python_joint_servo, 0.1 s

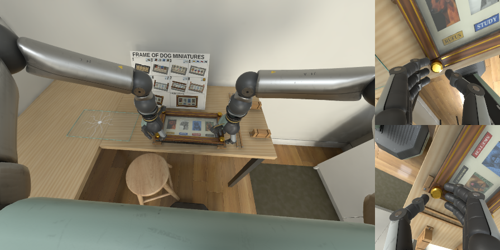R joints 96 33 -112 108 -69 -2 130, 485 -144 59, 2 3 -100, 83 56 3, 32, tips 0 -27 145, 23 22 147, 0 23 147, -23 21 146. L joints 106 32 -126 114 -61 1 -131, 468 179 60, 1 2 -100, -48 -88 -3, 32, tips 0 25 145, 23 -24 147, 0 -25 146, -23 -22 147. Torso joints 709. Base. Head 4 54. Camera 128 5 646, 58 4 -82, 7 -100 0
right.servo_j([1.677, 0.574, -1.954, 1.890, -1.203, -0.029, 2.273])
right.gripper.move(0.032)
right.move_thumb(0.000, -0.027, 0.145)
right.move_index(0.023, 0.022, 0.147)
right.move_middle(0.000, 0.023, 0.147)
right.move_ring(-0.023, 0.021, 0.146)
left.servo_j([1.856, 0.564, -2.205, 1.983, -1.059, 0.018, -2.288])
left.gripper.move(0.032)
left.move_thumb(0.000, 0.025, 0.145)
left.move_index(0.023, -0.024, 0.147)
left.move_middle(0.000, -0.025, 0.146)
left.move_ring(-0.023, -0.022, 0.147)
torso.move(0.709)
base.move(0.000, 0.000, 0.000)
head.move(0.070, 0.951)

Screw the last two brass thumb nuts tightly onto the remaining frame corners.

right.servo_j([1.699, 0.569, -1.987, 1.882, -1.164, 0.000, 1.788])
right.move_index(0.023, 0.024, 0.147)
right.move_middle(0.000, 0.024, 0.147)
right.move_ring(-0.023, 0.024, 0.147)
left.servo_j([1.807, 0.574, -2.135, 1.967, -1.120, 0.013, -1.828])
left.gripper.move(0.033)
left.move_thumb(0.000, 0.026, 0.144)
left.move_index(0.023, -0.025, 0.147)
left.move_middle(0.000, -0.024, 0.146)
left.move_ring(-0.023, -0.024, 0.147)
head.move(0.068, 0.950)
